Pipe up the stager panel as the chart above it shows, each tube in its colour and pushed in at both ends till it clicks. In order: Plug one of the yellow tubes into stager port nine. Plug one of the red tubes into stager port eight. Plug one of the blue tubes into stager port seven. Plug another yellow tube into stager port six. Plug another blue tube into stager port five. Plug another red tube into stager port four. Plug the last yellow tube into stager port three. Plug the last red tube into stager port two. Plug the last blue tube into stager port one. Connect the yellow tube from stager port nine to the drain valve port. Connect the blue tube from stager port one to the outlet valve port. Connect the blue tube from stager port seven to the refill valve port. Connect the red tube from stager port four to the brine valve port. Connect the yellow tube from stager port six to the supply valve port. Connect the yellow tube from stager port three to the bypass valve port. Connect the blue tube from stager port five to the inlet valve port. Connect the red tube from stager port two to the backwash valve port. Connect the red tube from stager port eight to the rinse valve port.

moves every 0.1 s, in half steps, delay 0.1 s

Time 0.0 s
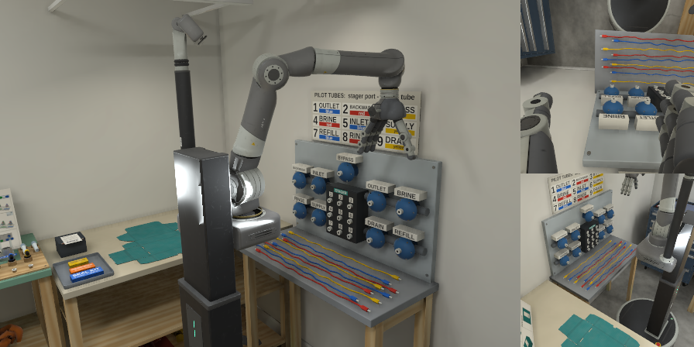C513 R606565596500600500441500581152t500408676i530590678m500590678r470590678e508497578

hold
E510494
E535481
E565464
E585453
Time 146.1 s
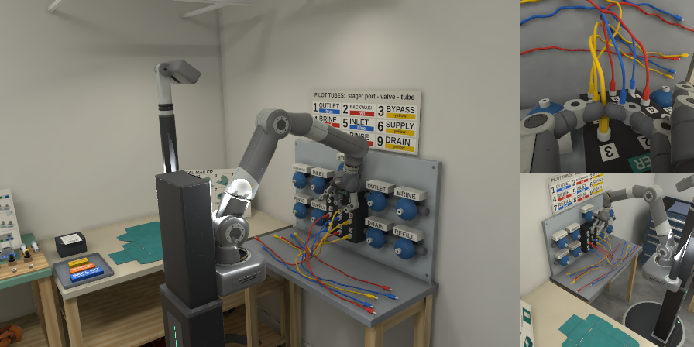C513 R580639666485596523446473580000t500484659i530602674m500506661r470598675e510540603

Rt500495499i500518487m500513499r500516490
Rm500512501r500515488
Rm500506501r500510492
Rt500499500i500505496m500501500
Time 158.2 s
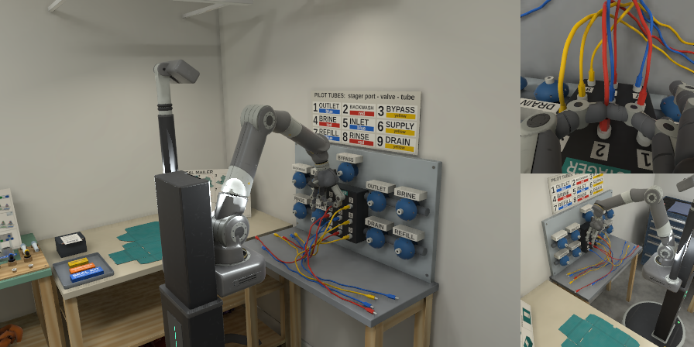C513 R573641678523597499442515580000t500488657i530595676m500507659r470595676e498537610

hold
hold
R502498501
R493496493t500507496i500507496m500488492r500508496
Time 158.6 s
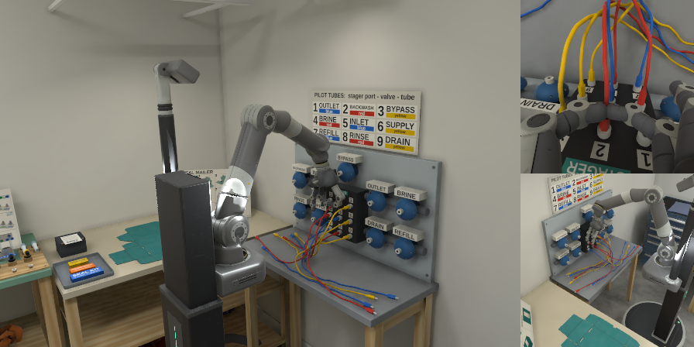C513 R572641678524597499441515580000t500488657i530595676m500507659r470595676e497536609

R494496494t500498499i500517491m500501497r500517491
Rt500492501i500526484m500510500r500523487
Rt500491501i500520487m500511500r500517489
Rt500492501i500514489m500509500r500515488
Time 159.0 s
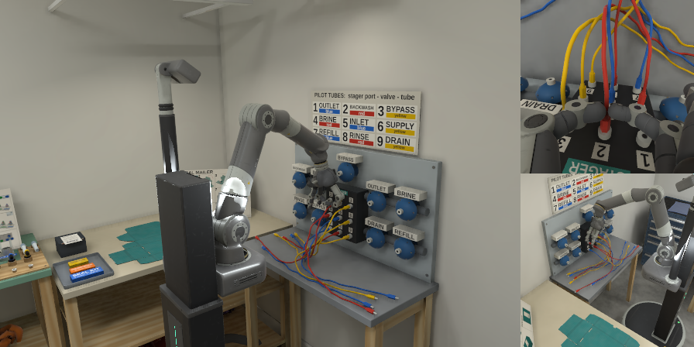C513 R572640677524597499441515580005t500484657i530615665m500513659r470614666e496536608

Rt500496501i500507494m500505501r500506494
Rm500501500r500504496
R497496501m500499500
R488478497t500501500
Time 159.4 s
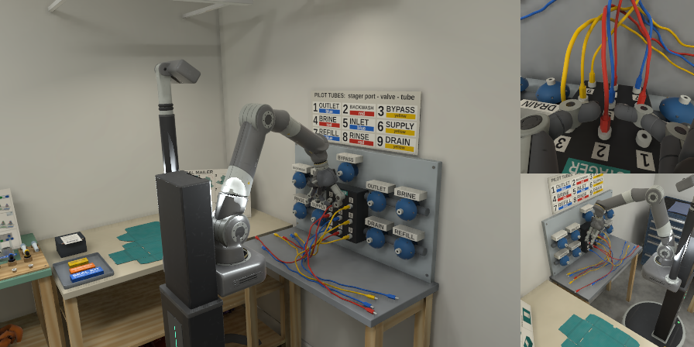C513 R571640677524597499441515579017t500479658i530625657m500519660r470616664e496536608

R478458494r500505496
R471456494500498500500r500506495
R467470501502494501500
R457504513502488504500r500505496
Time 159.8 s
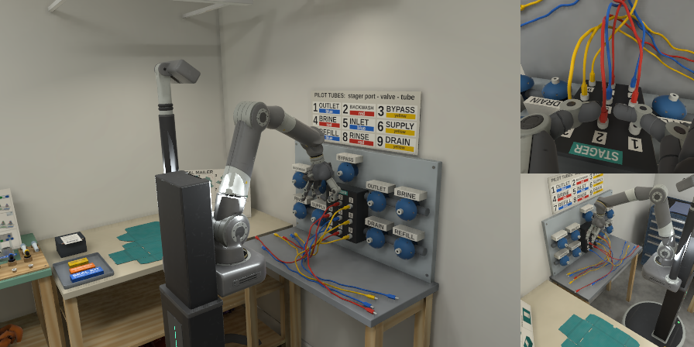C513 R566632676524597500440515579015t500480658i530625657m500518660r470618663e492534605

R443534524501480506500r500505496
R436550531501476506500r500505496
R430558534504472505500r500504497
R427560535506470506500
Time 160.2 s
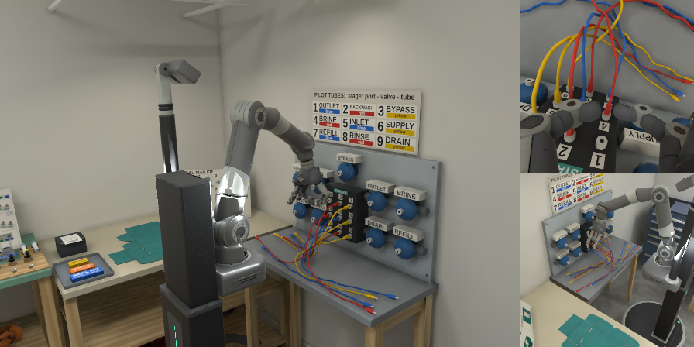C513 R553640682520598505428511568015t500480658i530625657m500518660r470623659e489533604

R425558534505472508500
R425556534503472507500
R427558535503470507500
R424558535504470509500
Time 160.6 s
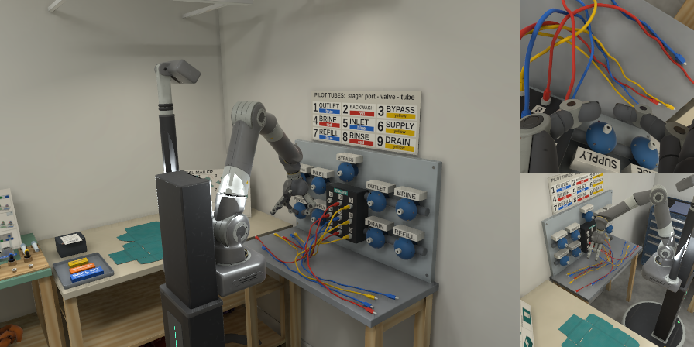C513 R534655691513599512412506548015t500480658i530625657m500518660r470624658e490534608

R427558535504472509500e507512530
R430558534503472507500
R427560535503470507500
R428558533502472508500
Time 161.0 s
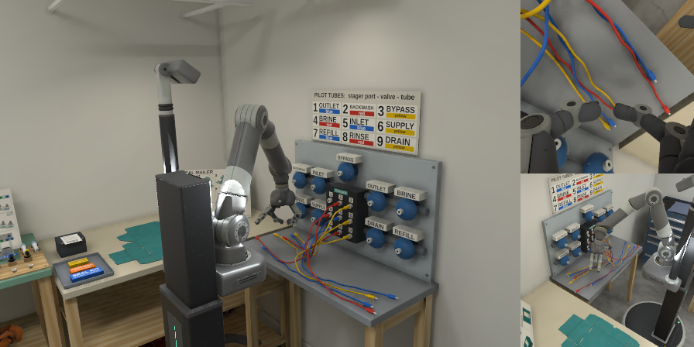C513 R517669699504599515404500527015t500480658i530625657m500518660r470624658e492538616

R433554532502474508500
R446544526501478506500
R463530517500484504500
R481514507
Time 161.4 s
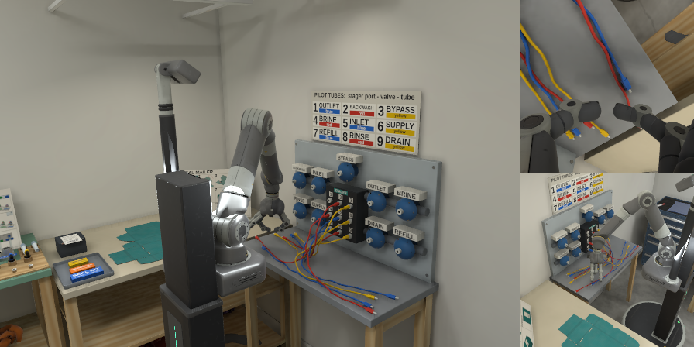C513 R505679705497599515401496510015t500480658i530625657m500518660r470624658e496542624

hold
R500498500502500501500
hold
R499502502500498500500
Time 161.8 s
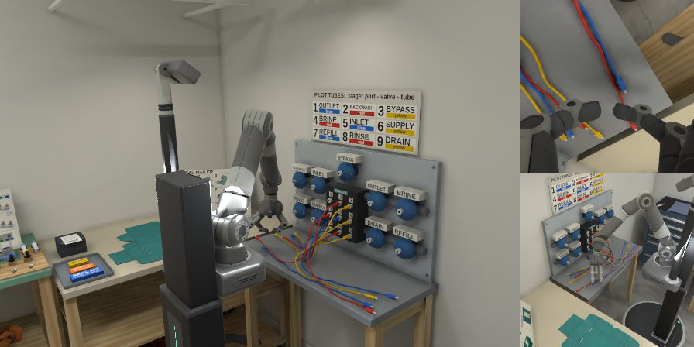C513 R504679705496599515401495509015t500480658i530625657m500518660r470624658e496543624

R492512514498490499500
R485522528497482501500
R475534544494472501500
R470540552493466500500
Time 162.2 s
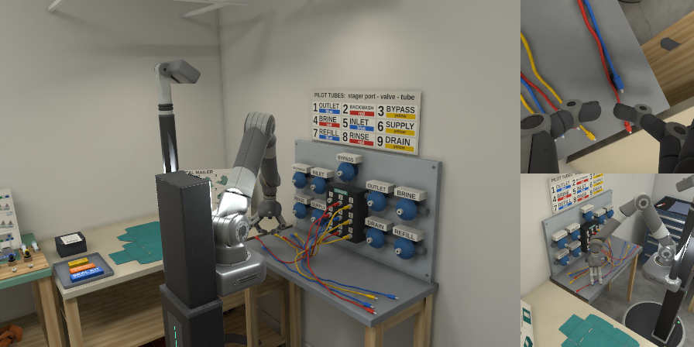C513 R502683710495599513400495499015t500480658i530625657m500518660r470624658e498545628

R468540555494464499500
R468536551496466500500
R475538541496470500500
R480542532496478500500
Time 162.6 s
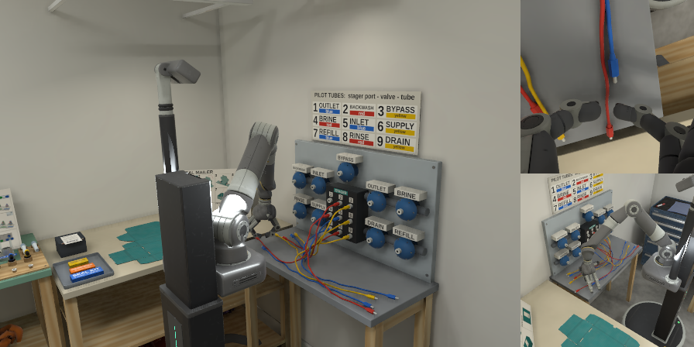C513 R494693722492600505405494470015t500480658i530625657m500518660r470624658e501559644

R488546519500488500500
R500542507
R523524509
R543506515500500500500
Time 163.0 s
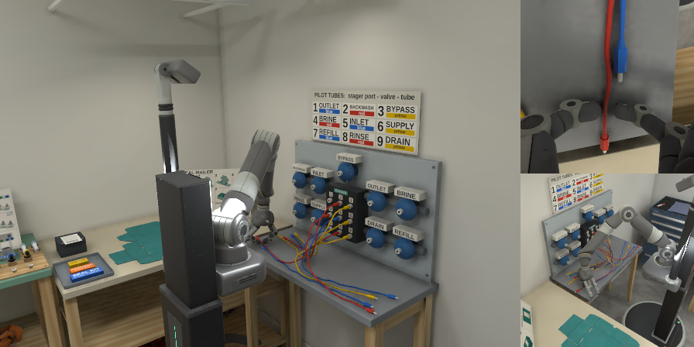C513 R493701725492600504407494465014t500481657i530625657m500518660r470624658e502565649

R549502504t500499501
R547502489
R544502464t500498502
R542502444
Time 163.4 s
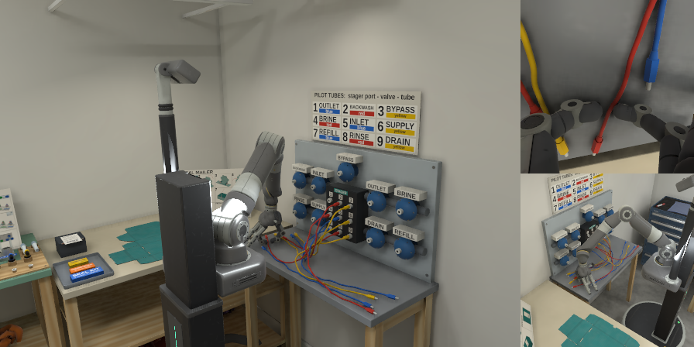C513 R503701725492600504407494464013t500481657i530625657m500518660r470624658e507567649

R539502433t500497502
R534502429
R533502428t500497502
R531502427t500497502
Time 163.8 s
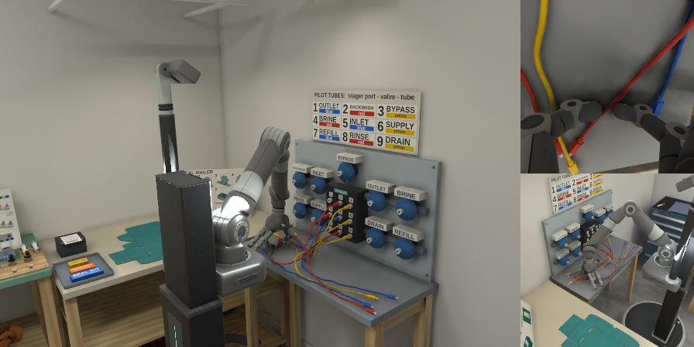C513 R512701711492600504407494464014t500480657i530625657m500518660r470624658e512562640

R525502429e506474464
R515498434
R498486454t500498502
R487474475m500500501
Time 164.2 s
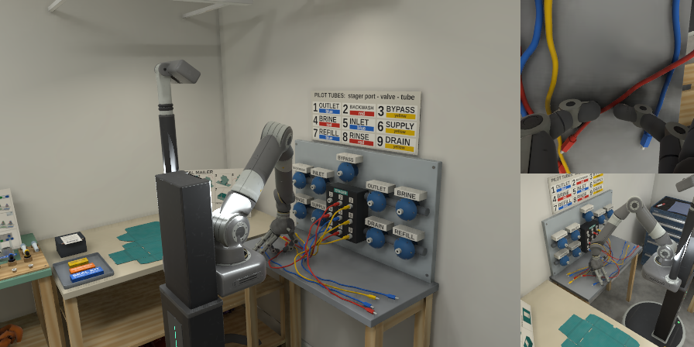C513 R516700696492600504407494465016t500478659i530625657m500518660r470624658e513554630

R487478490t500501500
Rt500502499
hold
hold
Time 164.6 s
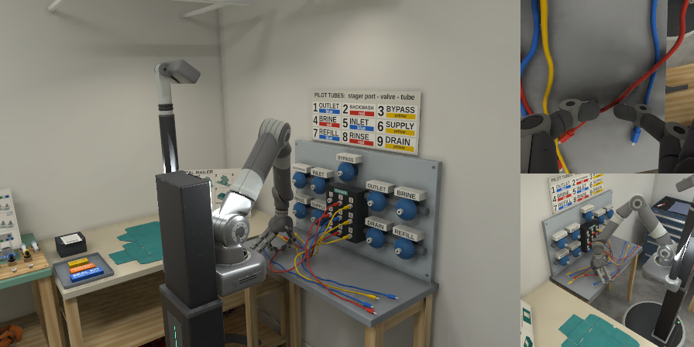C513 R514697694492600504407494465016t500479659i530625657m500518661r470624658e511552629

Rm500500499
hold
hold
hold
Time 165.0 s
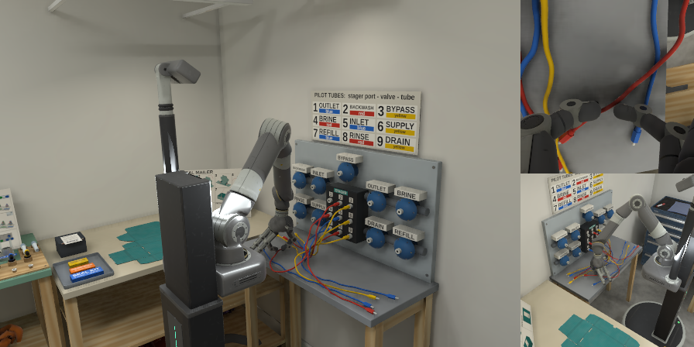C513 R514697694492600504407494465015t500480658i530625657m500518660r470624658e512552629

hold
hold
hold
hold
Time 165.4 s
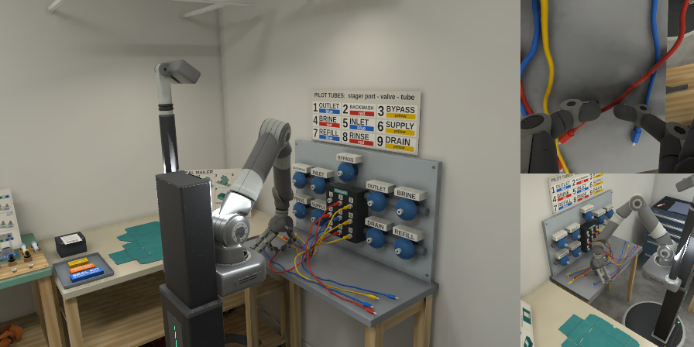C513 R514697694492600504407494465015t500480658i530625657m500518660r470624658e512552629

R500500500500502500500
R499500497500510500500
R499500497500518500500
R498500496498526499500
R498502496498532499500
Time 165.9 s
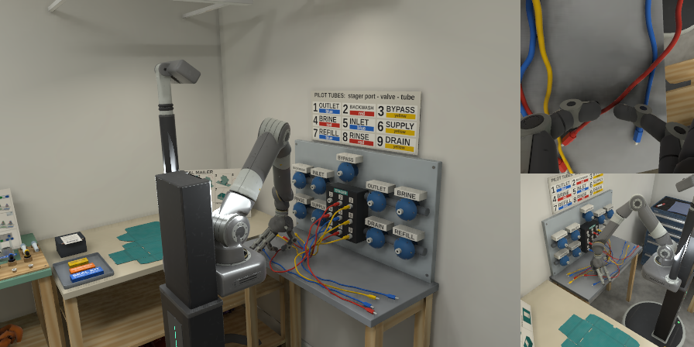C513 R514697694492600504404494474015t500480658i530625657m500518660r470624658e510552629

R499504494498534499500
R499506494498534499500
R499506494498534499500
R499506494498534499500
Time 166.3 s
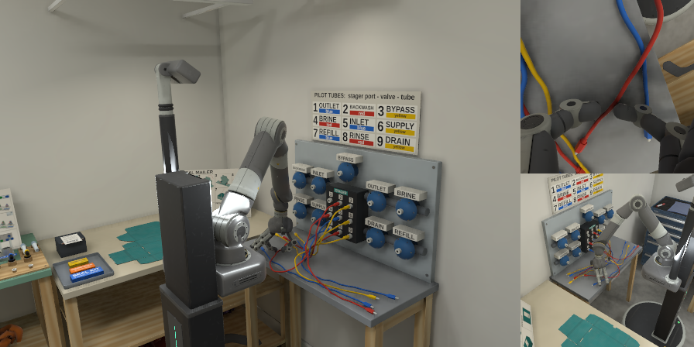C513 R514698693494600504400494501015t500480658i530625657m500518660r470624658e506551631

R501510494499530497500
R500512496500524500500
R499512497500516500500
R501512498500510500500
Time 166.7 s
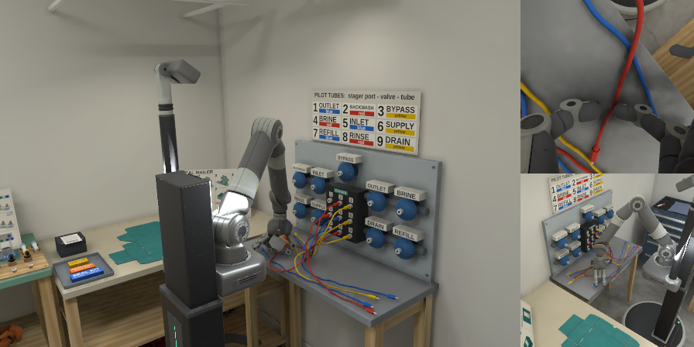C513 R514700692496600505403495523015t500480658i530625657m500518660r470624658e504551633

hold
hold
Rm500500501
hold
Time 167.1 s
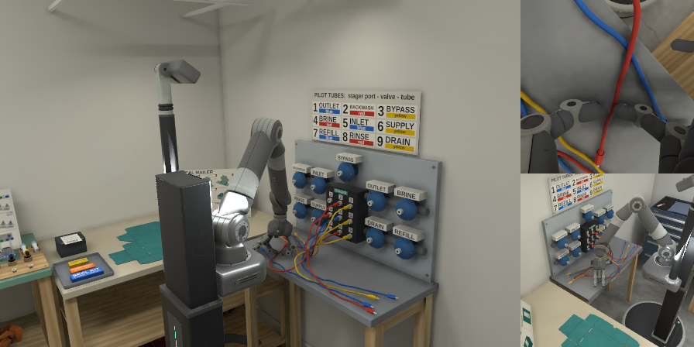C513 R514701692496600505403495526015t500480657i530625657m500518660r470624658e504551633

Rm500499501
Rt500499501
hold
Rt500503501m500496501
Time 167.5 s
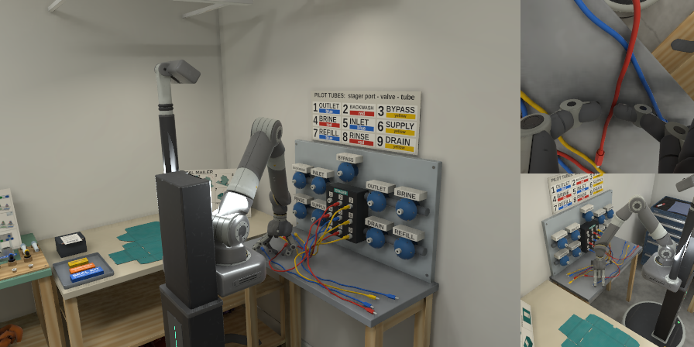C513 R514701692496600505403495526015t500480658i530625657m500518660r470624658e504551633

Rt500504500m500495500
R500506500m500495500
Rt500504500m500495500
Rt500503500m500495500
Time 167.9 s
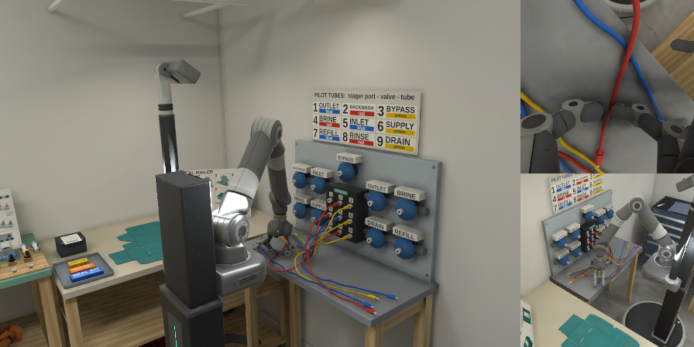C513 R514701692496600505403495526008t500483657i530625657m500514660r470624658e504551633

Rt500503501
Rt500503501m500496501
Rt500503501m500496501
Rt500504501m500496501
